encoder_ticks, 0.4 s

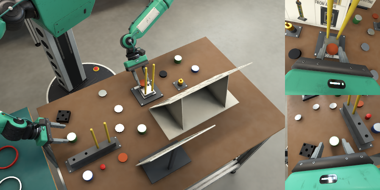R joints 53 88 -79 109 -53 37 -69, 490 -412 65, 35 62 -70, 87 -50 -1, 64. L joints 88 28 -117 119 24 -63 -83, 562 35 65, 67 -24 -71, -34 -94 0, 40. Torso joints 606. Camera 1061 -548 1080, -36 42 -83, 76 65 0
2651,3054,1146,3286,1445,2468,1264,64,3050,2372,715,3407,2317,1328,1106,40,606

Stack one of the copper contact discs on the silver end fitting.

2652,3053,1147,3289,1439,2467,1272,64,3051,2374,714,3408,2316,1329,1106,22,606
